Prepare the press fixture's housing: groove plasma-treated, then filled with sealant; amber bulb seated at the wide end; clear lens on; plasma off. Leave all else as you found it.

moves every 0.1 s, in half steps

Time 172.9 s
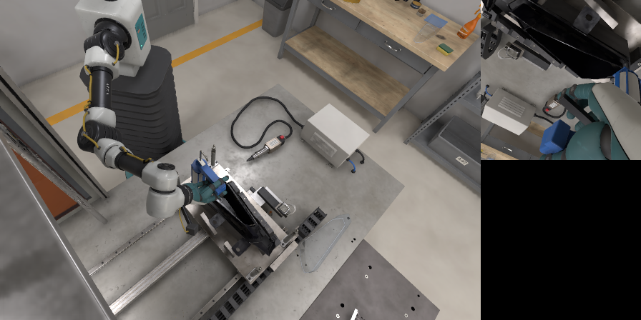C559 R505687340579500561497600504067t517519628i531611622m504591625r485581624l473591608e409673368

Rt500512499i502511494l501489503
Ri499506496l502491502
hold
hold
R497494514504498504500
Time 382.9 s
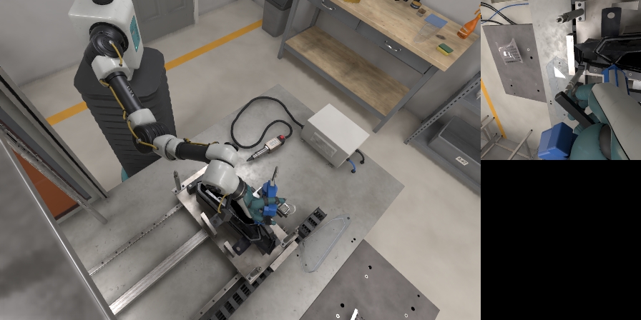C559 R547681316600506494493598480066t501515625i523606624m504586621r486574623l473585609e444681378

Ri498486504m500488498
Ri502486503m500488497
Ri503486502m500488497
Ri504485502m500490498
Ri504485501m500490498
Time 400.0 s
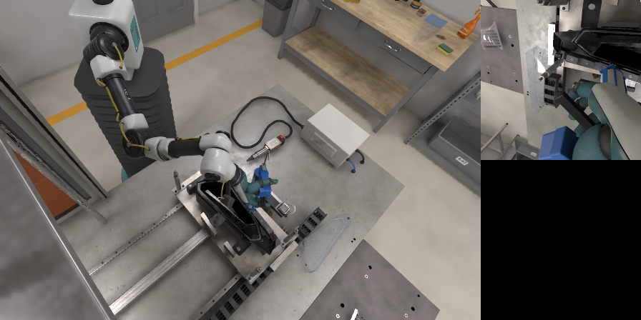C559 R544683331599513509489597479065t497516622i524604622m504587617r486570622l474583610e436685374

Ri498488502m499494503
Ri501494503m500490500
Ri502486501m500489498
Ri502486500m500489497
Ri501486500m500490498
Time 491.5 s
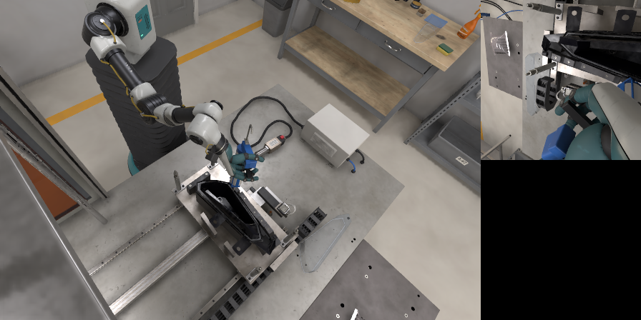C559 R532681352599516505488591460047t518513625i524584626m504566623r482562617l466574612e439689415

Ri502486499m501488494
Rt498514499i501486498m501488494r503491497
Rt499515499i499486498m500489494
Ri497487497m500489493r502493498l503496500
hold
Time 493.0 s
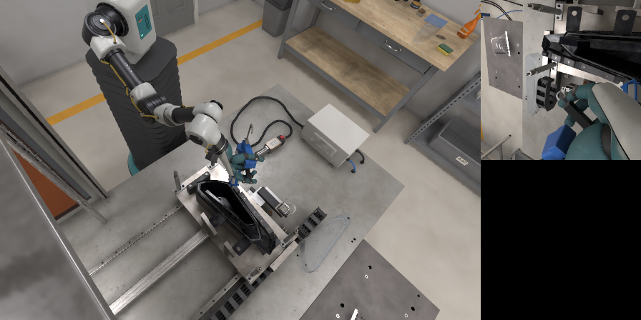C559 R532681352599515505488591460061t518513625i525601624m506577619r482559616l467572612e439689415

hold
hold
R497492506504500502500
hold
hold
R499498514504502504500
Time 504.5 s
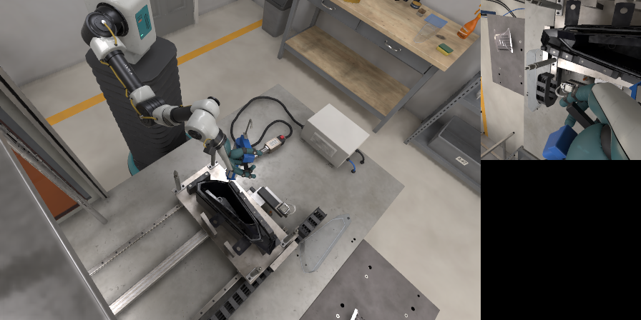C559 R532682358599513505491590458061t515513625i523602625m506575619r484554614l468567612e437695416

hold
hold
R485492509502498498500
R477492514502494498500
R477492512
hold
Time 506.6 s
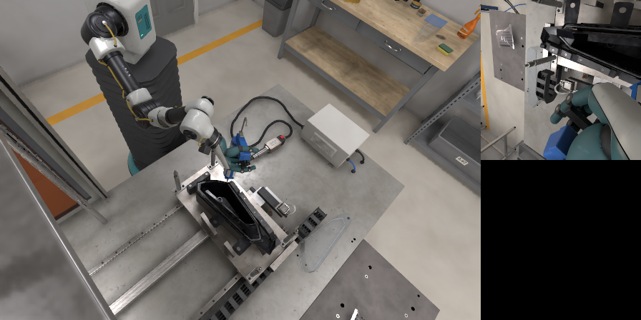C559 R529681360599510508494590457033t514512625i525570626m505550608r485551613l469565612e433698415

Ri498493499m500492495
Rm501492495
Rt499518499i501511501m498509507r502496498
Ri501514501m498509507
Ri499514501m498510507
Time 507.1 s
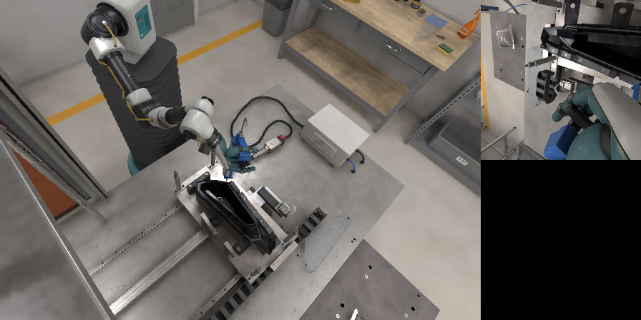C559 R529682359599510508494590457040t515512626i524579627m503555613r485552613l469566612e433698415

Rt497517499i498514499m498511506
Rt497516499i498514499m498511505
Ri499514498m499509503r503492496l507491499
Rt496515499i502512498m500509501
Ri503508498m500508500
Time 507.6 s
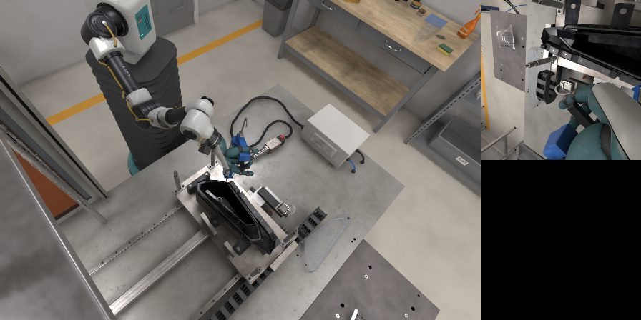C559 R529682359599510508494590457057t515513626i522600625m501570619r484554614l468567612e433698415

hold
hold
R484492505502496500500
R473492506500494500500
R474492504500494500500
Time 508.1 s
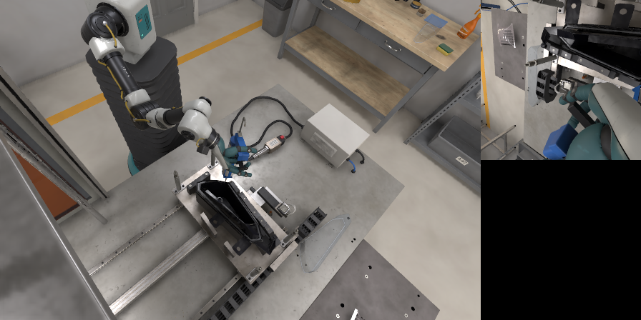C559 R527682360599509509496590456062t515514626i525605624m501575619r484554614l468567612e430699414

hold
hold
hold
hold
hold
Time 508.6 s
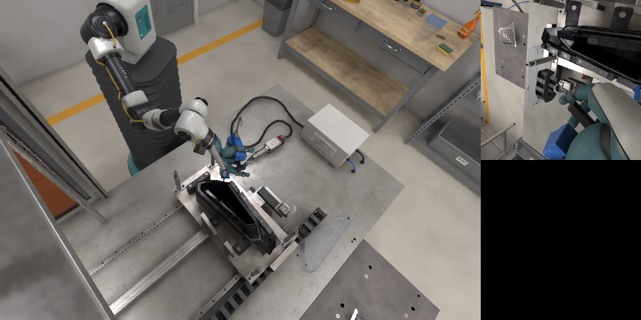C559 R525681360599509511497589455062t515513626i525605624m501575619r484554614l468567612e428699413

Ri496494501m503494502
R496492504i496487503m502494502
Ri499486503m502489496
Ri502486502m501488495
Ri503486501m501489495
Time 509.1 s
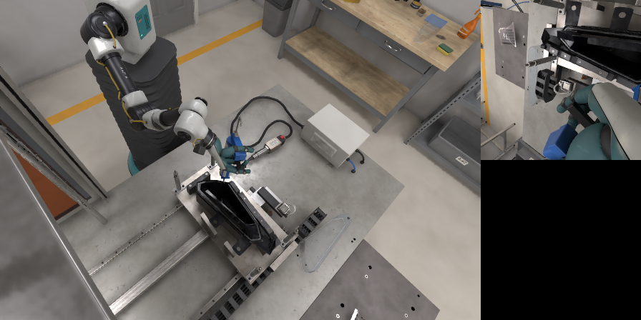C559 R525681360599509511497589455049t515513626i523590627m504563617r484554614l468567612e428699413

Ri504486500m501490494
Rt497515499i503486499m501490493
Ri502486499m500490493
Rt498516499i499486498m500491493r503493497
Rt499516499i497487498m501491492r502494497l506492499
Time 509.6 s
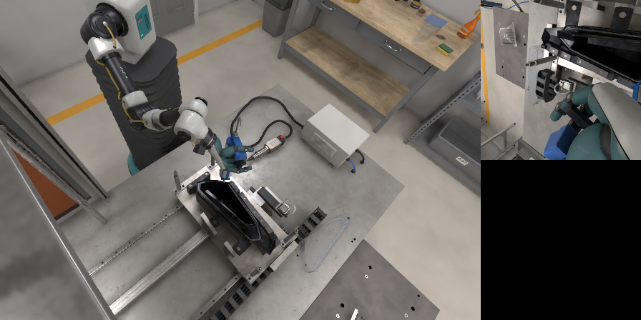C559 R525681360599509511497589455034t514513626i527573627m504550609r485551613l469566612e428699413

hold
hold
Ri497487496m501494496
Ri501510500m498509507r503494497
Ri501513502r503494496
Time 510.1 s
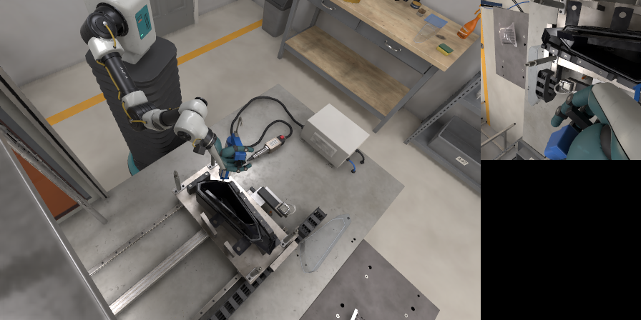C559 R525681360599509511497589455031t514513626i524569625m504549608r485550612l468565612e428699413

Ri501513502m499510507r503493495
Rt497515499i501514500m500511506
Ri501514499m499511505
Rt496515499i502514498m499510503
Ri502513498m499509502r504491495
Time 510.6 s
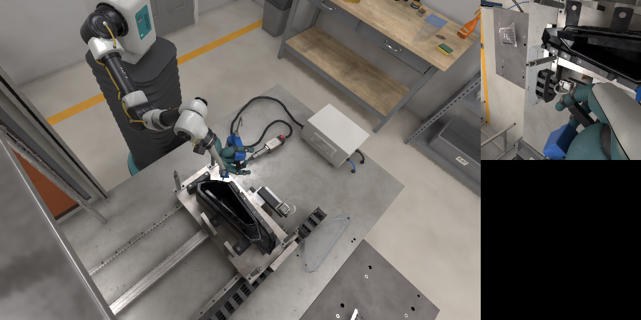C559 R525681360599509511497589455053t516513626i526595626m502568618r484552612l468566612e428699413

Rt495515499i501506499m499509501l508492499
hold
hold
hold
hold
R487494507502496500500
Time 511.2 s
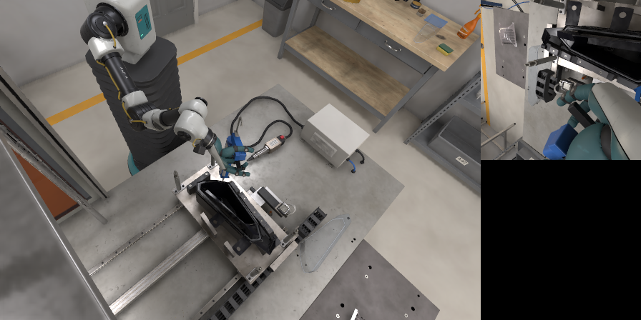C559 R525681360599509511497589455060t515513626i527601625m501577619r484552612l468566612e428699413

R477494510500494498500
R477494510500494498500
hold
hold
hold
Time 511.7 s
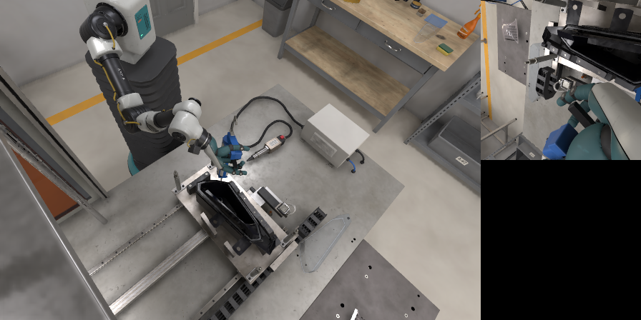C559 R522681361599507514500589454060t515513626i527601625m501577619r484552612l468566612e423701411

hold
hold
R498494504
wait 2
R500496504i494491501m502494502
Ri495487502m503491499
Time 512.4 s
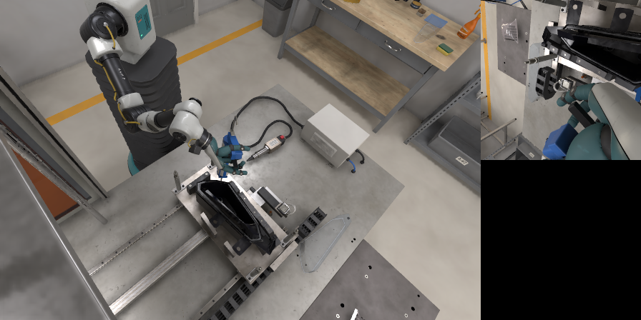C559 R522681361599507514500589454060t515513626i527600625m501576619r484552612l468566612e424701411

Ri499490502m502489496
Ri502486501m501489495
Ri503486500m501489494
Ri502486500m501490494
Ri501486499m500490494
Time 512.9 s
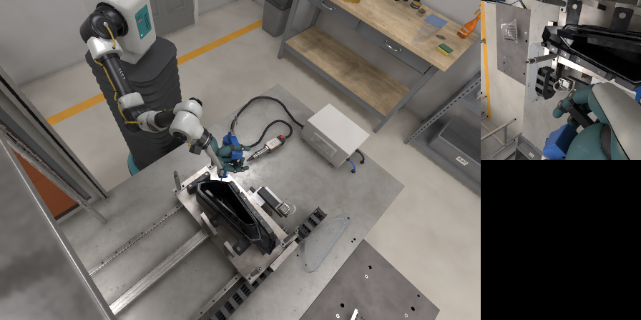C559 R523681361599507514500589454042t515513626i525581627m505559613r485551612l468565612e424701411

Rt496516499i499486498m500491494
R498494504m500492495r503493496
Rt496517498i499494499m501492494
hold
hold
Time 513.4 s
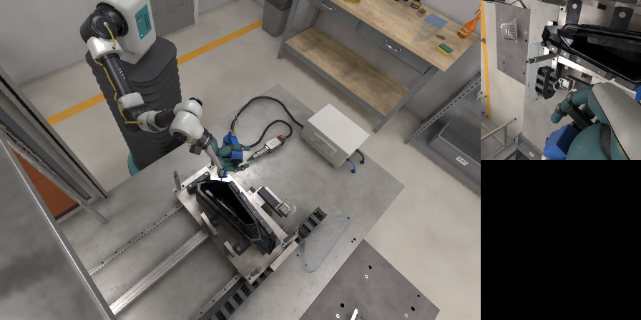C559 R523681361599507514500589455032t515513626i526572626m504548607r486549611l469564612e424701411

Ri496494500m501493496
hold
Ri497495501m500493497
Ri500497500m500493496
Rm500493495
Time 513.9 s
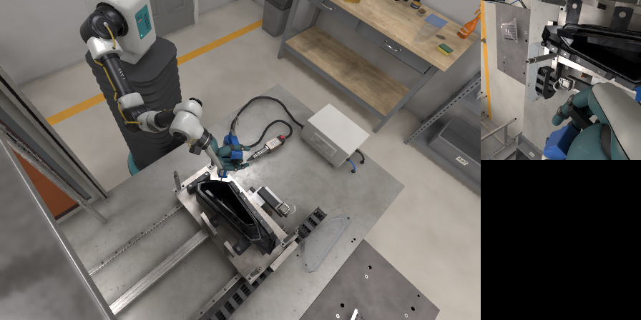C559 R523681361599507514500589455030t515513625i522570627m505545606r486548610l469563612e424701411

Rm499492494r502496498
Ri500498500
hold
hold
Ri500511500m501509507r502495497
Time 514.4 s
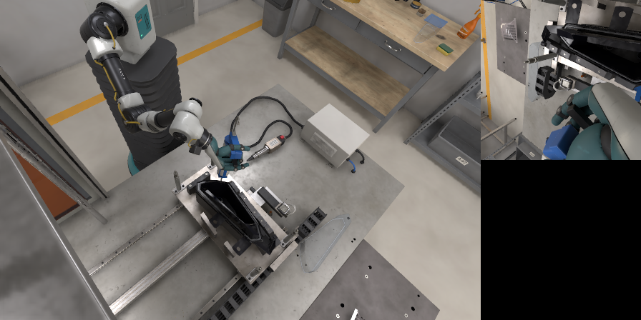C559 R523681361599507514500589455029t515513625i523570627m505544606r487548610l470563612e424701411

Ri500514501r503494496
Ri500514500m501510507r503493495
Ri501514499m501511506
Rt496515499i501514498m501511506l503490499
Ri501512498m501511505l500490499
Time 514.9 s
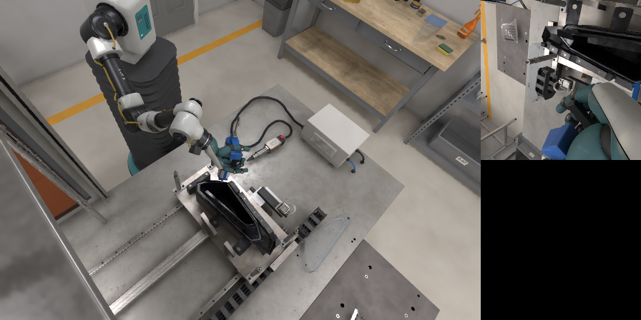C559 R523681361599507514500589454046t515514625i523590627m506559616r490550610l474567612e423701411

Ri501506499m501510503l500489499
Rt497515499m501509501
R498494504502500502500
hold
hold
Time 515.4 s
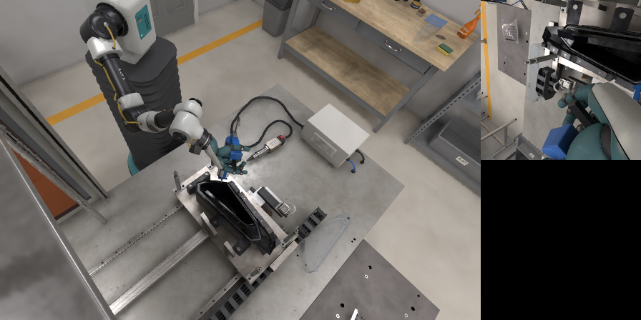C559 R523681361599507514500589454057t515515625i524599625m508573620r490550610l472566612e423701411

hold
R487492507504496500500
R479490512504494498500
R471488513504492496500
R471488513504492496500
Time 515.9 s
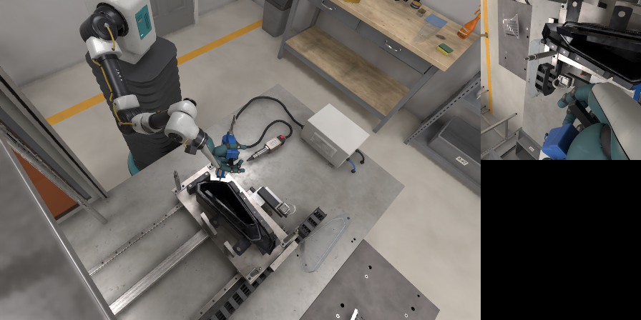C559 R519681362598504518504589455056t515515625i524599625m508573620r490550610l472566612e419702409

hold
R491494505
hold
hold
hold
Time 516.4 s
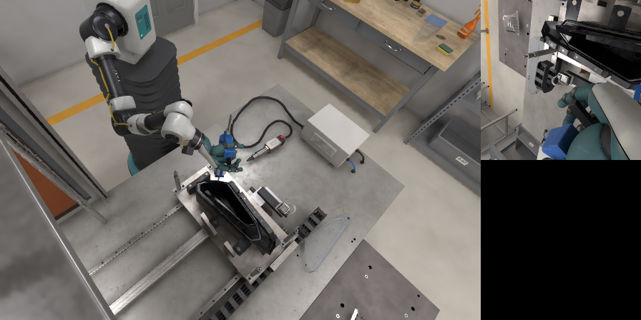C559 R518681363598503519506589455056t515515625i524599625m508573620r490550610l472566612e415702407

Ri497491501m496494502
R496492504i497486502m497489495
Ri500488502m498488495
Ri502486500m500489494
Ri502486500m500490494
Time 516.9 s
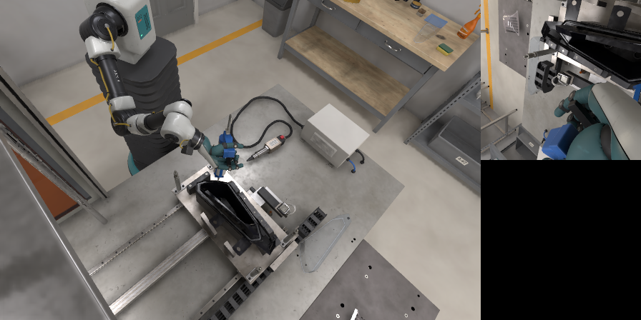C559 R517681363598503519506589455042t515515625i523584627m505560615r490550610l472566612e415702407

Ri502486499m500490493
Ri501486498m500491493
Ri500486498m500492494
Ri498487497m500492495
Rt499515499i497487497m500493496
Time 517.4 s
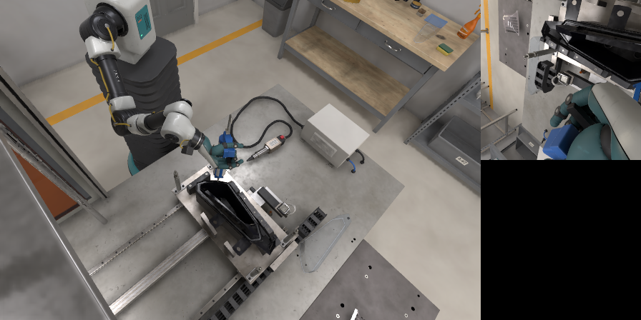C559 R518681363598503519506589455026t514514625i524565625m505545605r490547609l472565612e415702407

hold
Ri497488496m500493495
Ri497488495m501493494
Ri500506499m500509507
Ri501513503m500509508r500496498
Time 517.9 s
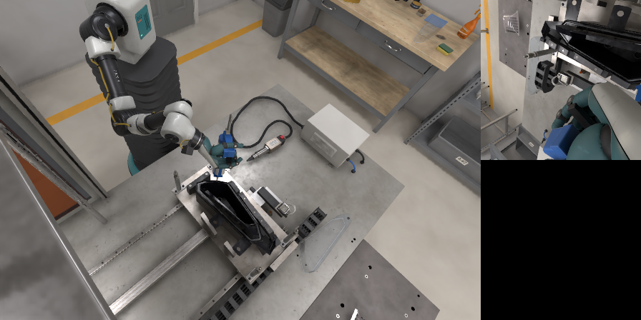C559 R517681363598503519506589455026t514514625i522563623m505547608r490547608l471564612e415702407

Rt499516499i502513503m501509508
Ri502513502m501510507r499494497l503492499
Ri503513501m501511506r499493496
Rt497515499i503513500m500510504
Ri503513499m500509502
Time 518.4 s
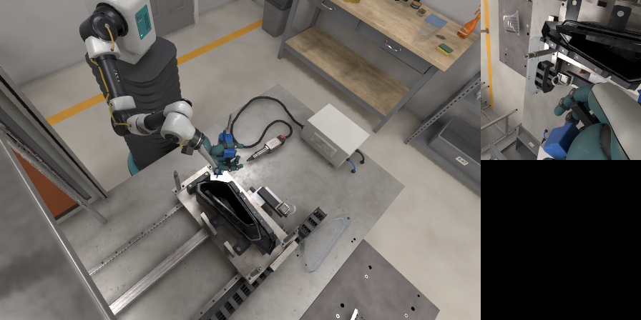C559 R518681363598503519506589455044t514515625i526586625m506563618r488548610l469565612e415702407

Ri502514499m500509502l506491499
Ri500514498m500509501l508491499
hold
hold
hold
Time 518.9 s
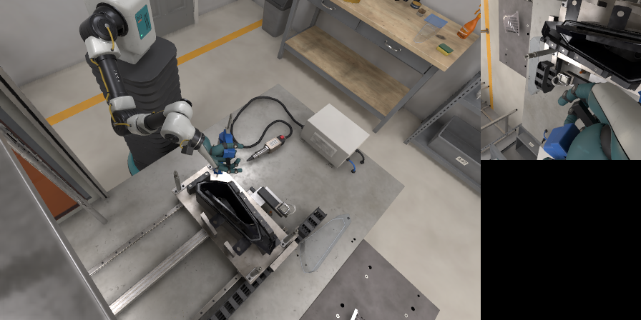C559 R517681363598503519506589455057t514515625i526602623m506573620r488549610l469566612e415702407

R497480506
R497466506
R498454504
R498458504
R498470504
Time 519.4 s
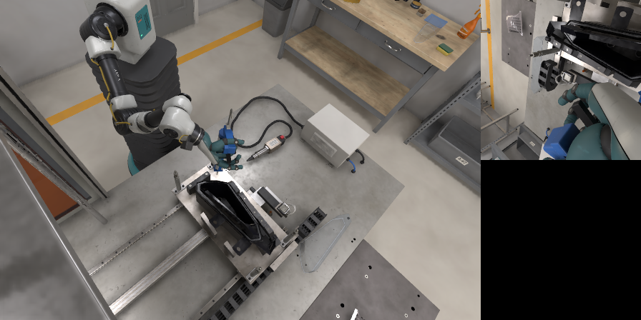C559 R517674363598503519506589455057t514515625i526602623m506573620r488549610l469566612e417699406

hold
hold
hold
Rt499515498i499500501m500509502r501494500l503505499
Rt499516498i498500501m500509503l504506499
Ri498501501r502494500l504506499
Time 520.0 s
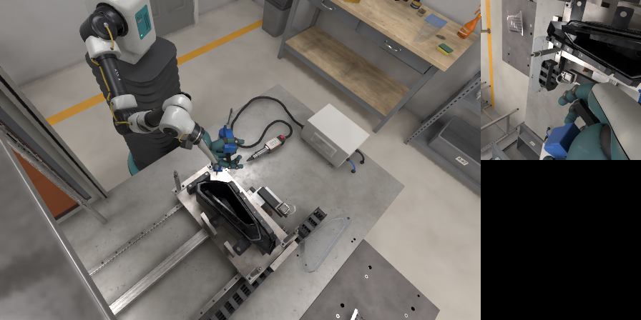C559 R517673363598503519506589455058t513518625i525603624m506580622r488552614l470571612e418699406

Ri498501500r502494500
Rr502494500l502497499
Rt501513499i499502500r500494500l501491500
hold
Ri502504499l500496501
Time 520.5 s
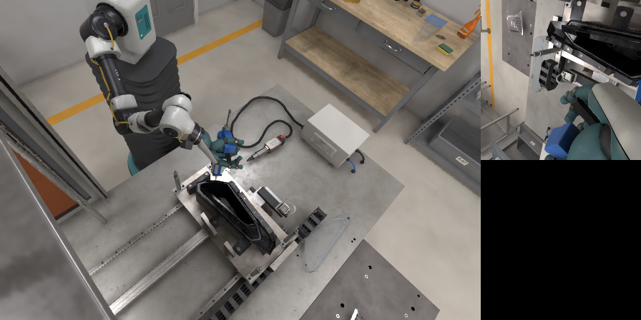C559 R517674363598503519506589455060t512520624i523607623m506582622r489556619l472572611e417699406

Ri504507497r500491497l501494501
Rt501513498i505509496
Rt501513498i505507497l502491500
Ri502502499r500491496l503489499
Rt499513498i498496502r500491496l504489499
